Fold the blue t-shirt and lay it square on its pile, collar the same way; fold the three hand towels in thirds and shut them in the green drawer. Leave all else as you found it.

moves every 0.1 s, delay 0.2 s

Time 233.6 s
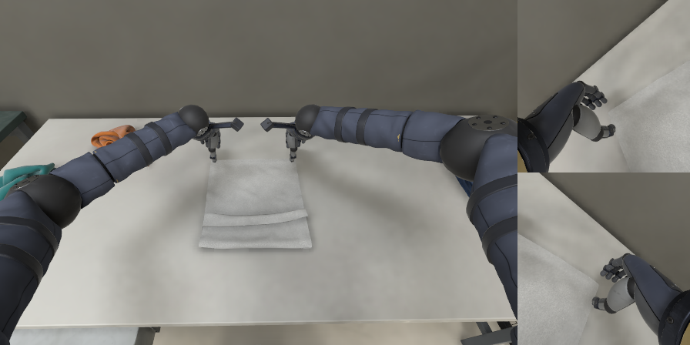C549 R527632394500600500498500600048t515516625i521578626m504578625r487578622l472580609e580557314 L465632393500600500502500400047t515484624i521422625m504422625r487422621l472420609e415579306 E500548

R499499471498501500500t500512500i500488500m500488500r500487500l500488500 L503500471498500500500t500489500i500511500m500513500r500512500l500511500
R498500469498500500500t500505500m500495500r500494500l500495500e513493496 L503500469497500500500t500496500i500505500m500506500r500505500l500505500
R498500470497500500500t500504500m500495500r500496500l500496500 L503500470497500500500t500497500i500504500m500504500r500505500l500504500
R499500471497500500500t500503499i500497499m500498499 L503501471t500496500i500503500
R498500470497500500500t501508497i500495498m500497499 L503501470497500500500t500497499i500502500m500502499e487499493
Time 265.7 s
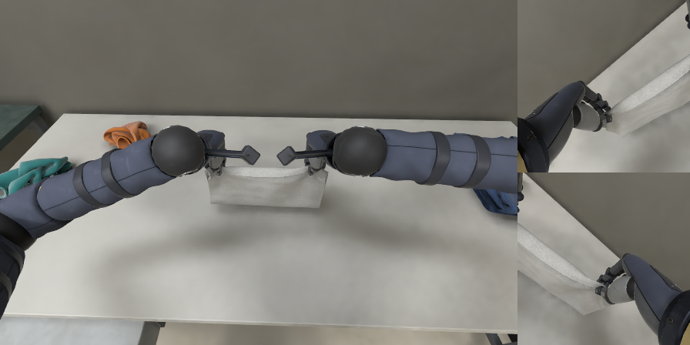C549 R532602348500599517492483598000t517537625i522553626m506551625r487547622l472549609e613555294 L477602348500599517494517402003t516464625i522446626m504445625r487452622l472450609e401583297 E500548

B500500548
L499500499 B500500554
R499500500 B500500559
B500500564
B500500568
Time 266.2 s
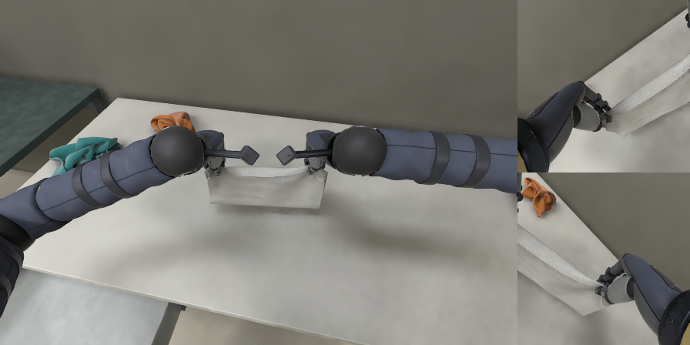C549 R531602348500599517492483598000t517537625i522553627m506550625r487547622l472549609e614555293 L477602348500599517494517402003t515464625i522446626m504445625r487452622l472450609e402583298 E500548

B500500571
B500500574
B500500578
Rt503540478 B500500580
B500500582
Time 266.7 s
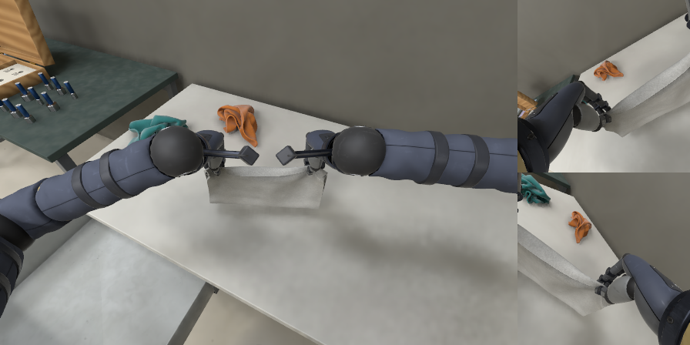C549 R531602348500599517492483598000t518537625i522553627m506550625r487547622l472549609e615555293 L477602348500599517494517402003t514464625i522446626m504445626r487452622l472450609e402583299 E500548

Lt507458477i497524488m501513494r500501500l501501500 B500500583
Ri497474487 L499499499 B500500584
B500500583
L499500500 B500500583
L500500500 B500500582
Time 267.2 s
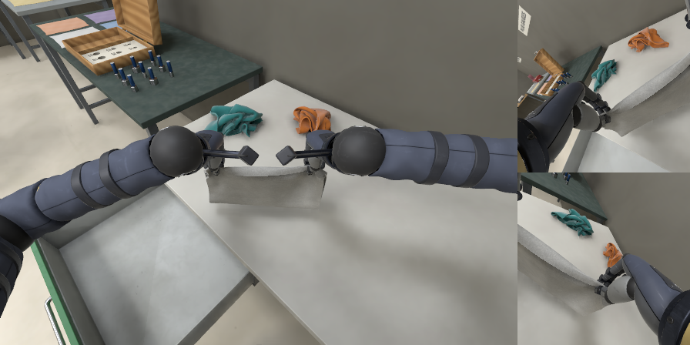C549 R531602348500599517492483598000t518538625i521554627m506550625r487547622l472549609e615555292 L476602348500599517494517402003t513463625i521446626m504444626r487452622l473451609e402583299 E500548

B500500580
B500500577
B500500575
B500500571
Li498523489 B500500567
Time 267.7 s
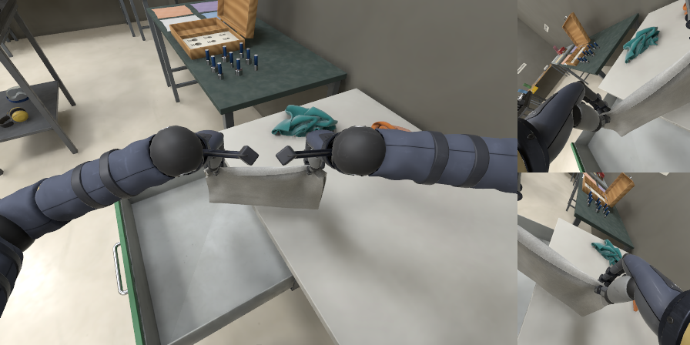C549 R531602348500599517492483598000t519538625i521554627m506550625r487547622l472549609e615555293 L477602348500599517494517402002t512463625i521447626m504444626r487452622l473451609e402583298 E500548

Lm501514493 B500500563
B500500558
Lt509458478 B500500553
B500500547
L501500500 B500500541
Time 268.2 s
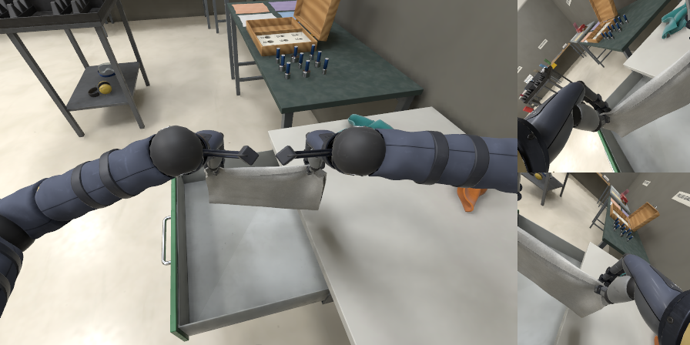C549 R531602348500599517492483598000t519538625i521554627m506550625r487547622l472549609e614555294 L477602348500599517494517402002t511463625i522448626m504444626r487452622l473451609e402583298 E500548

Lm501515493 B500500535
B500500529
R501500499 B500500522
Re500496500 B500500515
R502500499 L501499500 B500500508
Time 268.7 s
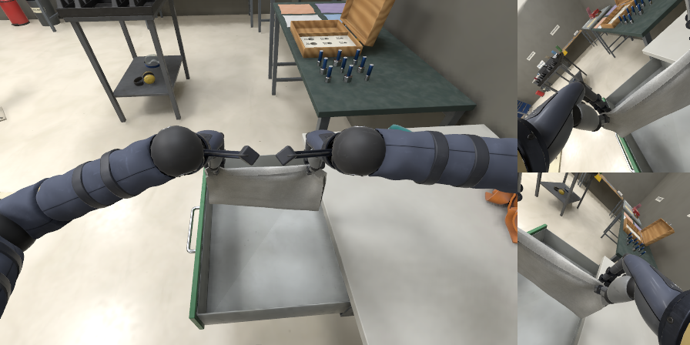C549 R531602348500599517492483598000t520538625i521554627m506549625r487547622l472549609e613555295 L477602348500599517494517402002t511463625i522448626m504443627r487451622l473451609e401583297 E500548

R502499500
hold
hold
hold
hold
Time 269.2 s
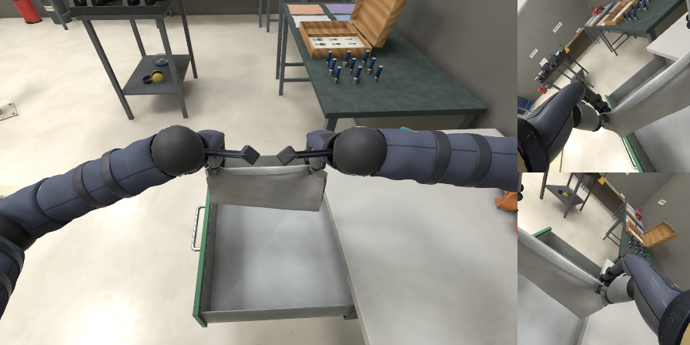C549 R532602348500599517492483598000t520538625i521554627m506549624r487547622l472549609e612554296 L477602348500599517494517402002t510462625i522448626m504443627r487451622l473451609e400583296 E500548

hold
hold
hold
R500503506 L500503505502500500500
R500507513501500500500 L500507511504499500500
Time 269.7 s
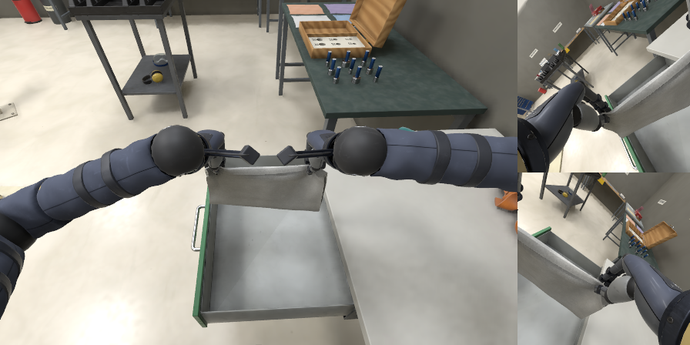C549 R532602348500599517492483598000t520538625i521554627m506549624r487547622l472549609e613554296 L477602348500599517494517402002t510462625i522448626m504443627r487451622l473451609e400583296 E500548

R500510520502500500500 L500510517505498500500
R500512525502501501500 L501512522506498500500
R500514527502501501500 L501513523507499500500
R500514527503501500500 L501514523508499500500t510458478i497523489
R499513527503500500500e490506507 L500514523508498500500
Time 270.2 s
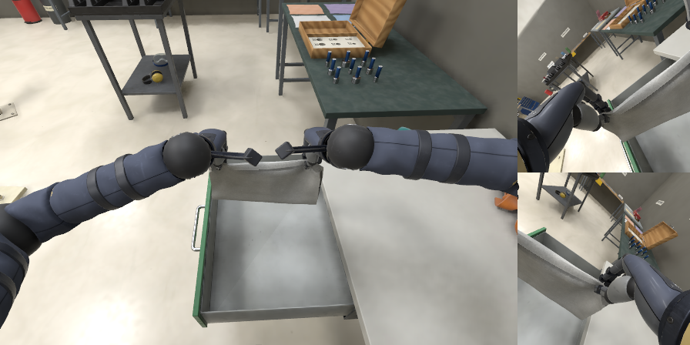C549 R532607358500598519494481598000t520538625i521554627m506549624r487547622l472549609e611557297 L477607357499597525496525403001t510462625i522448626m504443627r487451622l473451609e401585295 E500548

R499513527503500501500e490504507 L500514524508498500500
R499513527 L500514524508498500500
R499514526503501501500 L500514524508498500500
R498514527504501501500 L499514525507499500500m501517492e506504501
R499514527505500500500 L499514526506500500500e506502502
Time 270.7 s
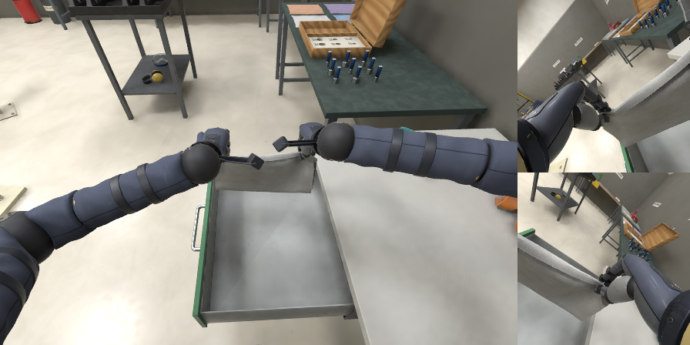C549 R531615374499597524495476597000t520538625i521554627m506549625r487547622l472549609e604562302 L477615372498592540499540408001t511462625i522448626m504443627r487451623l473451609e405590295 E500548

R498514528506500500500 L499513528506500500500
R498513529506500501500 L499514529506500500500
R499513530506500501500 L499514530506500500500
R499513530506500500500 L499514529505500500500
R498514528506500500500e482510507 L498514529505500500500
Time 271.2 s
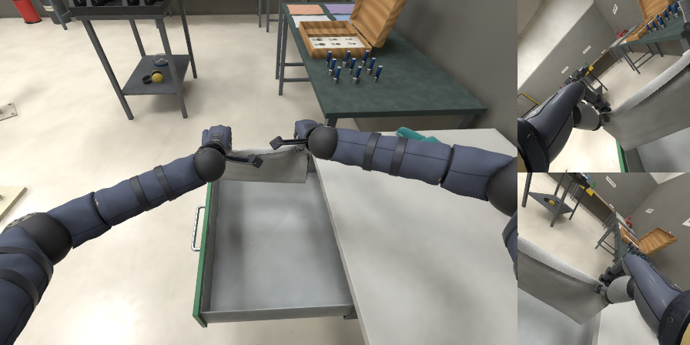C549 R530622389498595532495468595000t520538625i521555627m506549625r487547622l472549609e599567304 L476622386497588548499548412001t511461625i522448626m505442628r487451623l473451609e409592296 E500548

R498514527506500500500e482510506 L498514528506500500500
R498516525506500500500e482513504 L499515526506500500500
R499517523506500501500e481515503 L499516523506500500500
R499517520506500501500 L500517520506500500500
R499519516506500500500 L500519517506500500500
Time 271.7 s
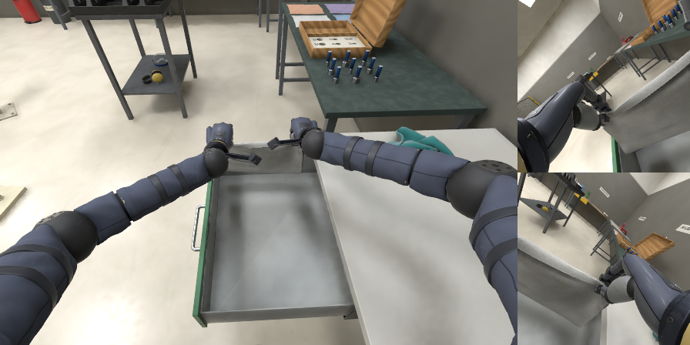C549 R530630404498591541495459591000t520538625i521555627m506550625r487547622l472549609e589573308 L476630402497583556499556417001t511461625i522448626m505442628r487451623l473451609e417595298 E500548

R499523513 L500523514
R499525513 L499526512503500499500e519505502
R499528511 L499528511503500500500
R499530509 L499530510502500500500
R500529505500500500500 L500529505
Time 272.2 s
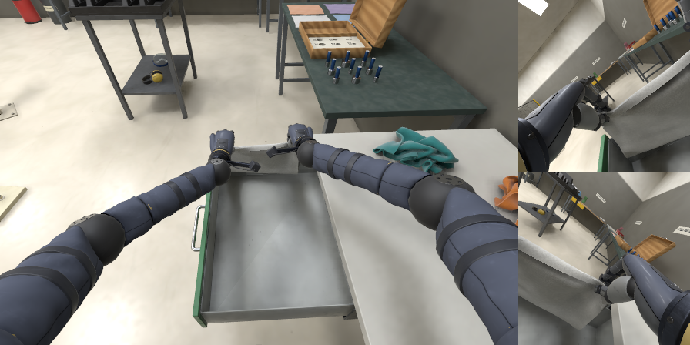C549 R529642413498588547495453588000t520539624i521555627m506550625r487547622l472549609e577582308 L475643410497578563499563422001t511461625i522448626m505442628r487451623l473451609e428599299 E500548

R500528500499500500500 L500527500499500500500
R500526492496500500500 L501526491497500500500
R500523484495500500500e502505497 L501524483495500500500
R501522479494500500500 L501522479494500500500
R502521477493500500500 L501521477494500500500
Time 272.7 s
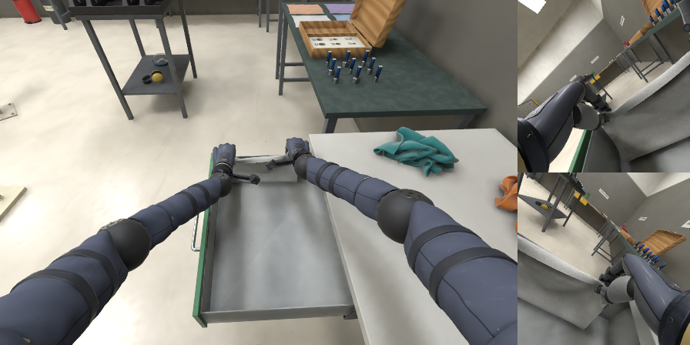C549 R529658413498590543495457590000t520539624i521555627m506550625r487547622l472549609e565590306 L475659410497579561499561420001t511461625i522448626m505442628r487451623l473451609e439602298 E500548

R502520477493500499500 L501520477494500500500
R501520478493500499500 L500520478494500500500
R501520478493500500500 L501519478495500499500i497524488
R501518478493500500500 L501518478495500499500e490506492
R501513481495500500500 L501514481496500500500
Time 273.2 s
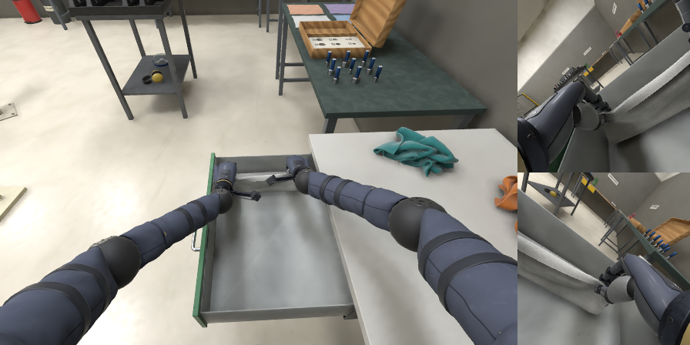C549 R530670400498595531495469595000t520538625i521555627m506550625r487547622l472549609e571593304 L476670397497586552499552414001t511461625i522448626m505442628r487451622l473451609e434608293 E500548

R501509487496500500500 L500509487497500500500
R501504494 L500505493498500500500
R500501498 L500501498
hold
hold
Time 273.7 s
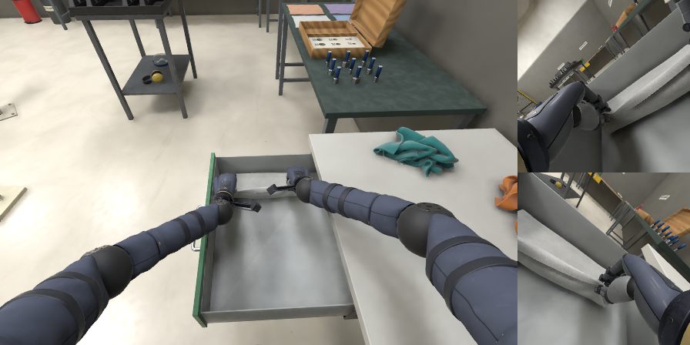C549 R530676393498597524495476597000t520538625i521555627m506549624r487547622l472549609e575594302 L476676390498588547499547412001t511461625i521448626m505442628r487451622l473451609e431610289 E500548

hold
hold
R500499501
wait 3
R500500499 L500501499
R500502497498500499500 L500502498498500500500
R500503496 L500503496
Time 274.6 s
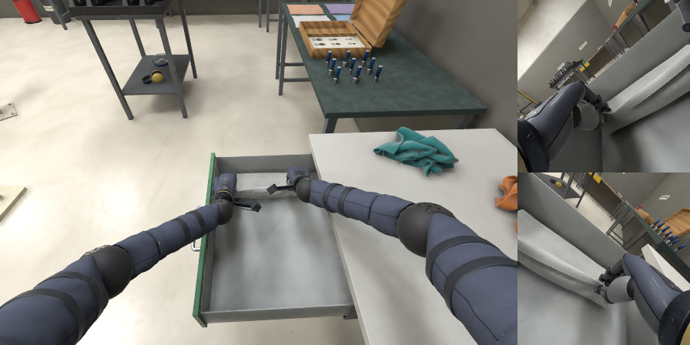C549 R530676393499597524495476597000t520538625i521555627m506549624r487547622l472549609e575594302 L476676390498588547499547412001t511461625i521448626m505442628r487451622l473451609e431610289 E500548

R500503496498500500500 L500503496498500500500
R500504495497500500500 L500504496497500500500
R500503496497500500500 L500503496497500500500
R500503496498500500500e499496503 L500503496498500500500
R500504496498500500500e499497502 L500504496498500500500
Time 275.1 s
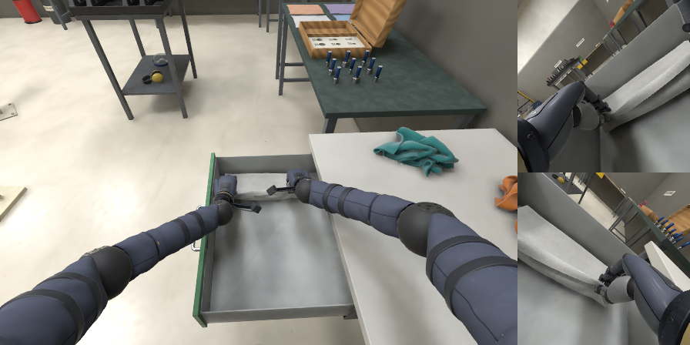C549 R530677391499598520495480598000t520538625i521554627m506549624r487547622l472549609e575594302 L476678388498590543499543410001t511461625i521448626m505442628r487452622l473451609e430610289 E500548

R500504496497500500500 L500504496497500500500
R501504496497500500500 L500503496497500500500
R500503496498500500500 L500503496498500500500
R500503496498500499500 L500503496498500500500
R500503496497500499500 L500503496497500500500
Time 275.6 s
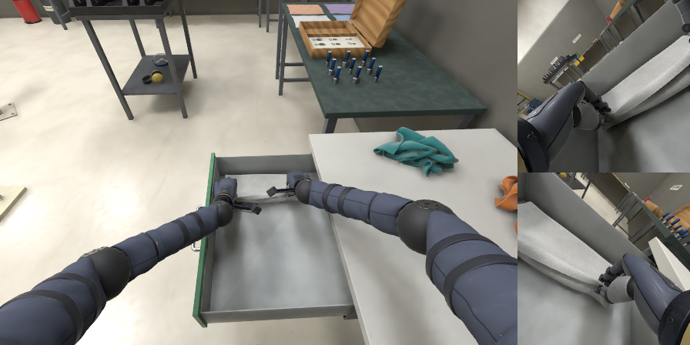C549 R530680389499599516495484599000t520538625i521554627m506549624r487547622l472549609e574593303 L476680386498592539499539408001t511461625i521448626m505442628r487452622l473451609e430610289 E500548

R500503496 L500503496497500500500
R501504496498500500500 L500504496497500500500
R501504496497500500500 L500504496
R500504496 L500504497498500499500
R500504496498500500500 L500504497497500499500
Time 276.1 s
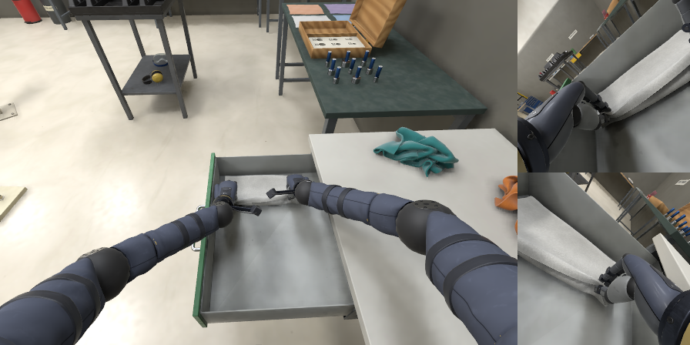C549 R530682386500599512495488599000t520538625i521554627m506549624r487547622l472549609e574593303 L477682383498594535499535406001t511461625i521448626m505442628r487452622l473451609e429611288 E500548

R500504496498500500500 L500504496497500500500
R500503497498500500500 L500503496497500500500t510458477
R501504496498500500500 L500504496497500500500
R501504496498500500500 L500504496497500500500
R501504496498500500500 L500504496
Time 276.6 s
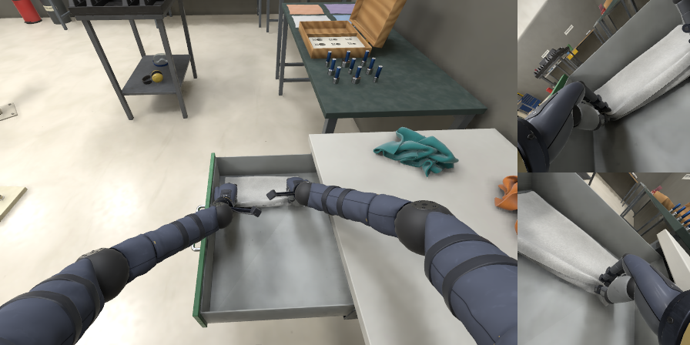C549 R530684384500600508495492600000t520538625i521554627m506549624r487547622l472549609e574593303 L477684381499595530500530405001t511462625i521448626m505442628r487452622l473451609e429611288 E500548

R500503498498500500500 L500503498498500500500
hold
L500501500
hold
hold
R501500496t501538479 L499499497
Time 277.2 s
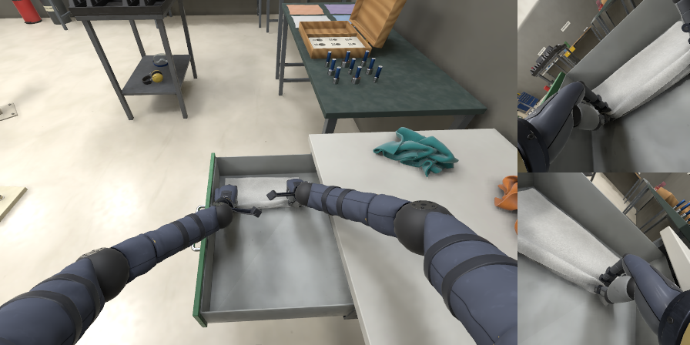C548 R530685383500600505495495600000t520538625i521554627m506549624r487547622l472549609e574594303 L477685380499596528500528404001t511462625i521448626m505443628r487452622l473451609e429611288 E500548

R501498493t499529486i498481492m499497497r500505500l499504501 L499497494t508469485i498515493m500511494r500497500l498495501
R501496491t497506496i500501499m498510500r500511500l498513501 L500494492t505493496i500498498m499498497r500485501l498486501
R501493490t495488500i499513499m499517501r500520501l500519500 L500492491498500501500t505512500i501485500m499489498r500482501l499478501
R501490493t494485500i498516500r500515500l501520500 L500490494t507516500i503483500m500488498r500482499l501481500e490495502
R500488497499500499500t496482501i498516498m500513501l502511499 L501488497498500500500t506517500i502484499m500489499r501489498l501490499
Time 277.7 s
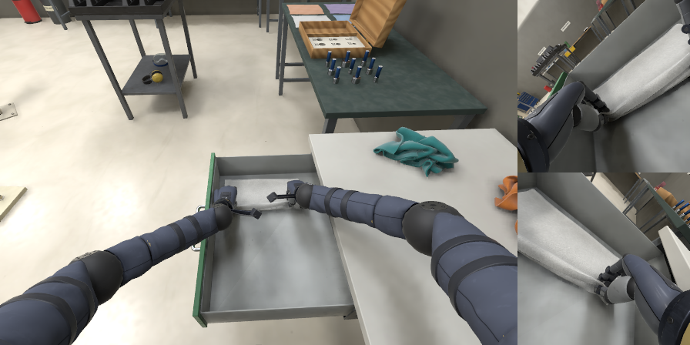C549 R531683380500600505495495600003t519538624i523556627m504555624r487554622l471557610e577593302 L477683377499596527500527404005t509462624i519445625m504440626r487443623l471443610e426611287 E500548

R499488499498500499500t499492500i499507499m500506500r500506499l501505499 L500487499t502509500i501492499m500496500r501495499l501496498
R499487499498500500500t500498500i500501499 L501487499t500501500i500499500
R500486499498500500500t500502500e506488505 L500486499498500500500
R500485500498500500500 L500485499m500501500
R500485500t500501500i500499500 L501485500498500500500
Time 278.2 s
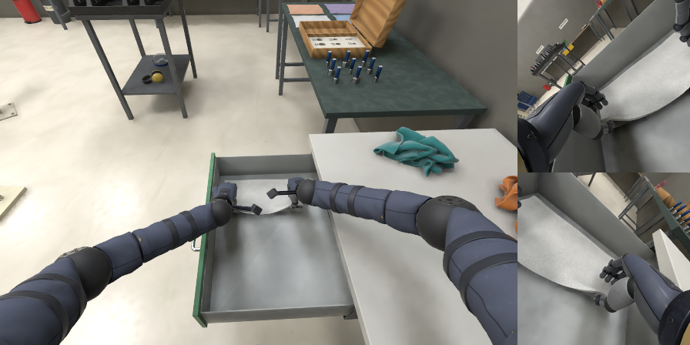C549 R531677378501600503495497600033t515522624i521571625m504570625r487570621l472572609e582590303 L477677375498597524500524403034t516478624i521429625m504429625r488429622l472427609e422609288 E500548

R500485500498500500500 L500485500
R500487500 L500487500499500499500
R500490500 L500491500
L500495500
hold
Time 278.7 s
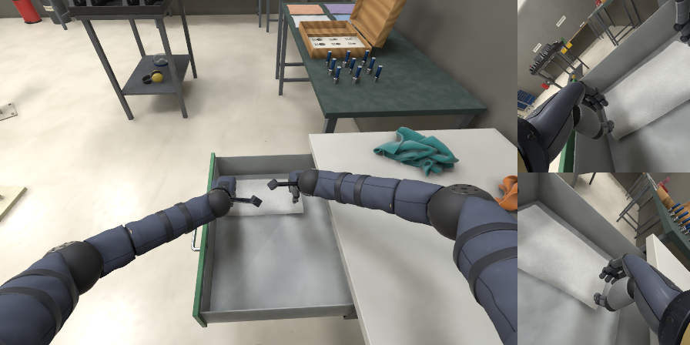C549 R531669378501600500495500600031t515524624i521570625m504570625r487570621l472572609e585584305 L477669375499598521500521402031t515477624i521430625m504430625r488429622l472427609e418606289 E500548

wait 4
R500500499
hold
hold
hold
R497503503t500503500r500498500l500498500 L501503502t500492500i500505500m500505500r500506500l500505500
R493507505t501510498i500496499m500498499 L502507505502500501500t500490500
R490510507t500503499i500499500m500499500r500498500 L502511507504501501500t500496500i500505500m500505500r500506500l500505500
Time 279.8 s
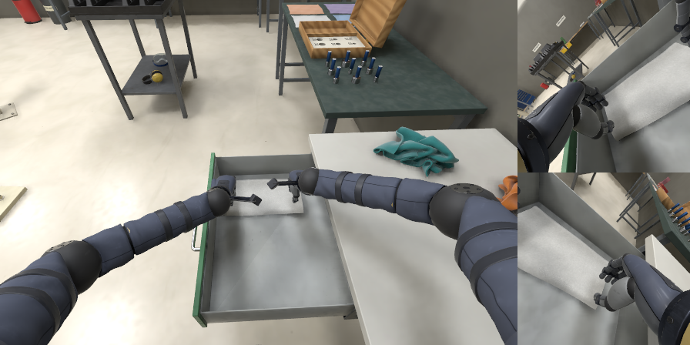C549 R531669378501600500495500600031t515524624i521570625m504570625r487570621l472572609e586584305 L477668375499598521500521402031t515477624i521430625m504430625r488429622l472427609e418605289 E500548

R491512509501500501500t501510497i500494499m500497499 L502514507504500500500t500497500i500505500m500505500r500505500l500505500e510503500
R493514507t500499501i500501501m500501501 L502515506504500500500t499501500i500501500m499500500l500505500
R496516503t500506499i500497500m500499500 L501516504504500500500t500492498i500504499m500502499
R499517501501500500500t499493502i500502501m500499501 L500518501t500498500i500502500m500503500
R500517501 L500517500t501493498i500505499m501503499
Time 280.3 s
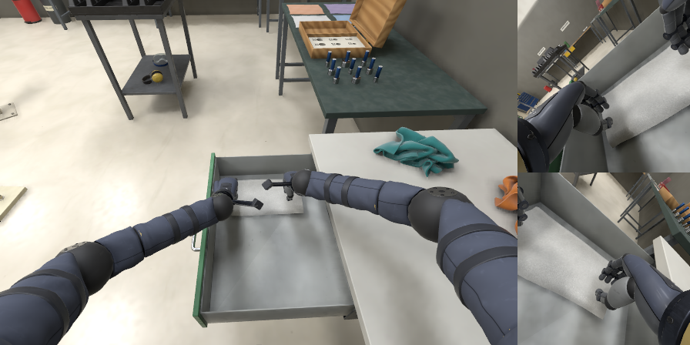C549 R527675381500600501495499600019t516533622i521566625m504568624r487568621l472570609e578588305 L478675379498596527499527404017t515469624i521437626m504437625r488438622l472435609e423607290 E500548

R500515500 L500514500t501486495i500509497m500505498
R500510501 L500510500t500499500i500501500m500501500
R500505500 L500505500t500496499i500502499m500501500
Lt499510504i500495502m500497502
Lt499507502m500499501
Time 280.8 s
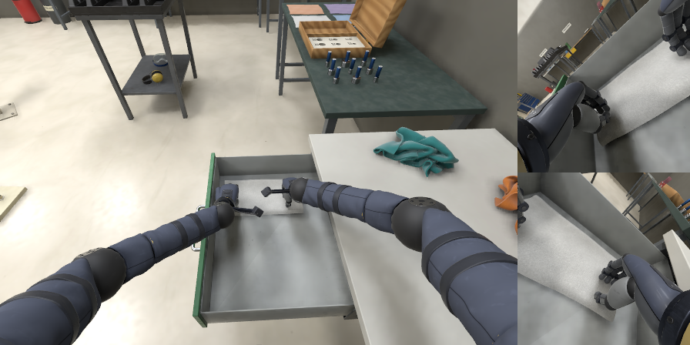C549 R526683382500600501495499600026t515526624i521567626m504567625r487568621l472570609e572593304 L478683379498596529499529404000t516457621i521444623m504441624r488439622l472437609e428610288 E500548

hold
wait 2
R500500500
R500501500 L500501500
R500502500
R500502500 L500502500
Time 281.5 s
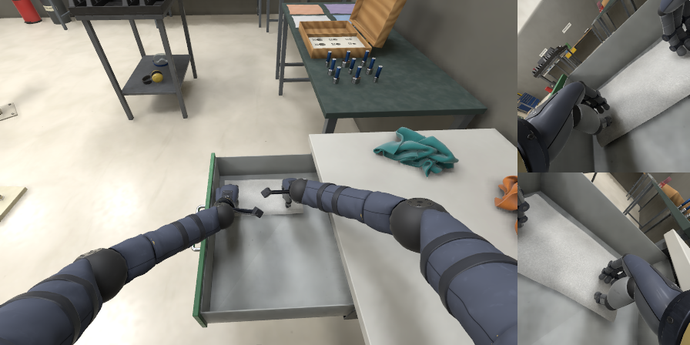C549 R526683382500600501495499600026t515526624i521568626m504567625r487568621l472570609e572593304 L478683379498596529500529404012t515466624i521440625m504439625r488439622l472437609e428611288 E500548

R500502500
R500502500 L500502501
R500502500 Lt501501501
R500502500 L499501501
L499502500
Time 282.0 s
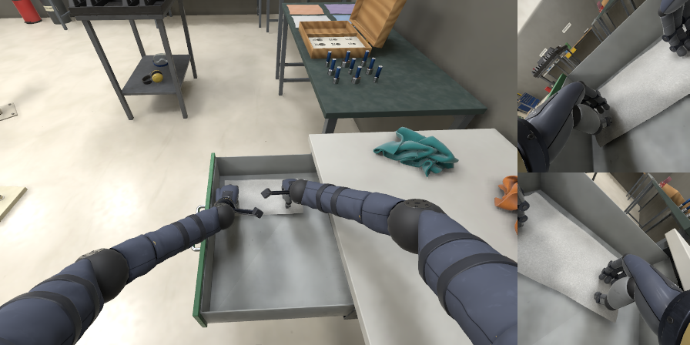C548 R526684382500600501495499600026t515526624i521568626m504567625r487568621l472570609e571593304 L478684380498596529499529404012t515466624i521440625m504439625r488439622l472437609e429611288 E500548

Rm500501500
Lt500501500
R500502500t501500500 Lt500502500
hold
hold
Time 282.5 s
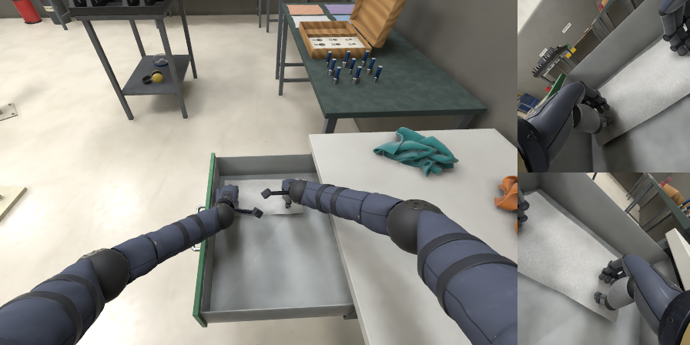C548 R526685382500600502495498600026t515526624i521568626m504567625r487568621l472570609e570594304 L478685380498596529500529404011t515466625i521440625m504439625r488439622l472437609e429611288 E500548

Ri500499500 L500501501
R500501502 L500501503
R499501504 L500501505
R499501506 L500501506t499502500
R500502507 L500501507
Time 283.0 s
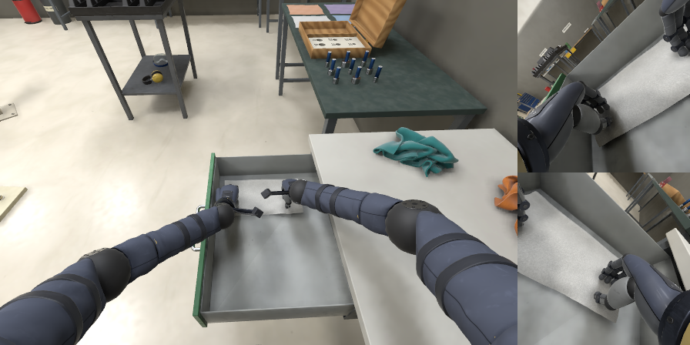C548 R526685383500600501495499600026t515526624i521567626m504567625r487568621l472570609e570594304 L478685381498596529500529404012t515467624i521440625m504439625r488439622l472437609e430611289 E500548

R500502507i500501499 L499500507
R500501506 L499500507
R500501506 L500500507
R500502507 L500500507
R500502507i500501501 L500501506t501500501
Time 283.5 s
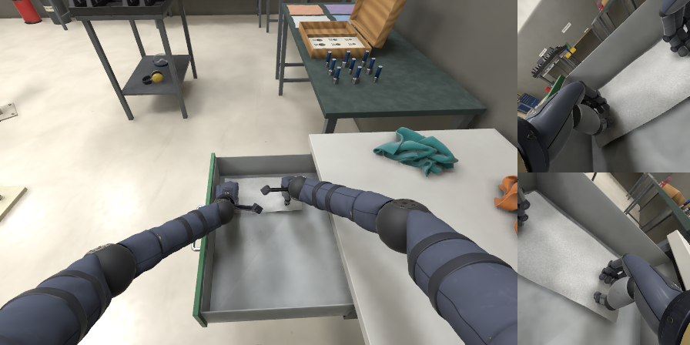C548 R526685386500600501495499600026t515526624i521567624m504567625r487568621l472570609e565594305 L478684384498596529499529404013t514468624i521440625m504439625r488439622l472437609e433610291 E500548

R500501506m499502500 L500501506
R500501504t499500500m499502501 L500501505
hold
hold
hold
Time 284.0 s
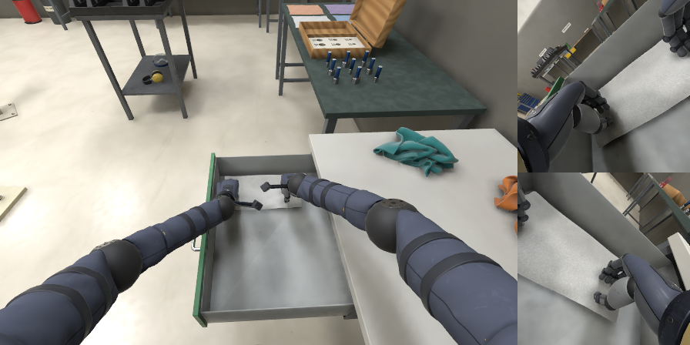C548 R526685389500600501495498600026t515526624i521567625m503568625r487568621l472570609e561594305 L478684387498596529499529404013t515467625i521440625m504439625r488439622l472437609e435609292 E500548

R500492499m500501500 L499491499
R501480498m501501500 L499481498498500500500
R502468497m501500500 L500470496497500500500t500500499
R502461493501500500500 L501463493497500500500
R503459490m500499500e536477503 L501460489496500499500e474487504
R505460487501499500500e534476502 L501459487496500499500e475486505
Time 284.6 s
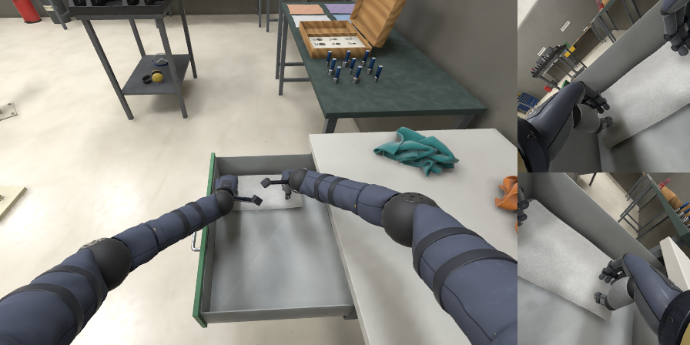C549 R526677388500600502495498600027t515526624i521568625m504569626r487568621l472570609e570590306 L477677385498596526500526404013t515468625i521440625m504439625r488439622l472437609e429607292 E500548

R507461485 L502460484496500500500e479487503
R508462482500498500500 L502460483495499500500e482488502
R508462481 L502461482495499499500e484488503
R509462480500499500500 L502462481496500500500
R509463480501498500500 L501464482496500500500
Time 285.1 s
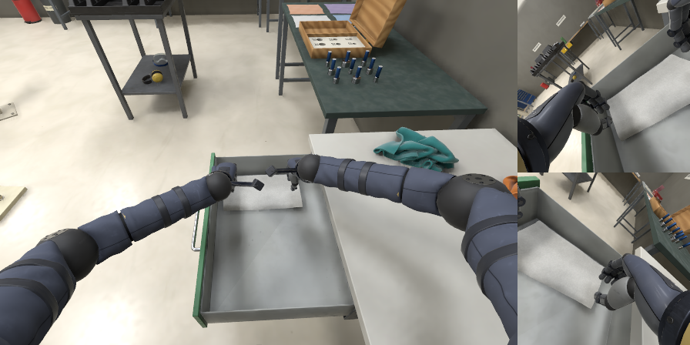C549 R529655381500600504493496600027t515526624i521568625m504568626r487568621l472570609e589578306 L478655377499598519501519402013t515467624i521440625m504439625r488439622l472437609e416600293 E500548

R509465480501497500500 L501466483497501500500
R509466479500497500500 L499467483498502500500
R510465478500497500500 L497469482498503500500
R510466477500496500500e523479487 L494470482498504500500e484486500
R510467477500496500500 L493470482498504500500e483485499
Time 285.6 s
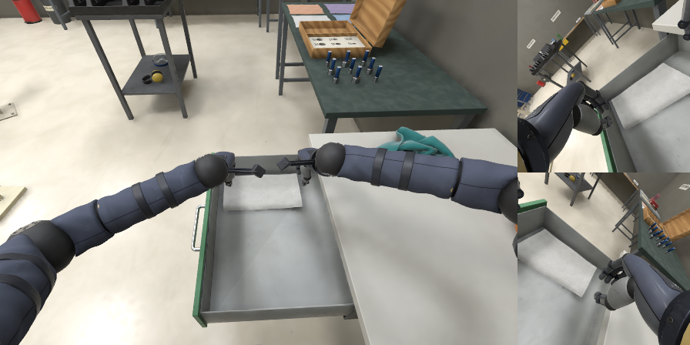C549 R534635369500600506490494599027t515526624i521568625m504568626r487568621l472570609e604568300 L479635367500599514499514401013t515467624i521440625m504439625r488439622l472437609e409595294 E500548

R511468475500496500500 L491472482498504500500e483485498
R512468474500496500500 L490473481498504500500e483487496
R513469473500496500500 L489475481498504500500
R513471473500496500500 L488476482498504500500
R510477478500497500500 L490482485
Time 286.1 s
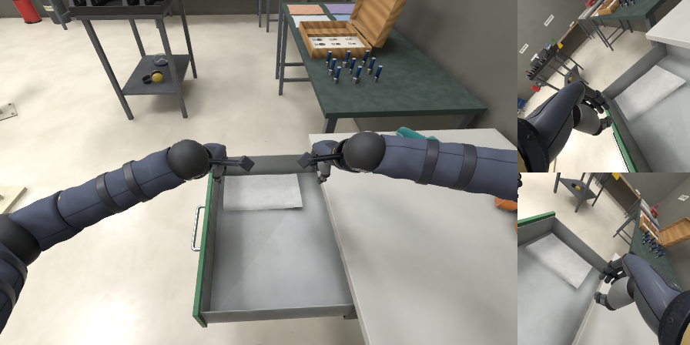C549 R540617356499600508483492598027t515526624i521568625m504568626r487568621l472570609e617558291 L474619357501599511492511401013t515467624i521440625m504439625r488439622l472437609e400588292 E500548

R506484486 L493488490499502500500
R503493493 L496495495
hold
L500500501
hold
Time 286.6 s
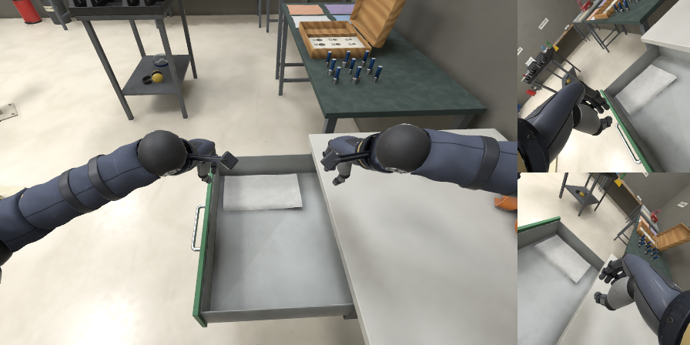C548 R545606346499600509479491597027t515526624i521568625m504568626r487568621l472570609e624554283 L470611350501600509487509401013t515467624i521440625m504439625r488439622l472437609e393584290 E500548

E498500
E483499
R500500500 E456497
E422494
E391492
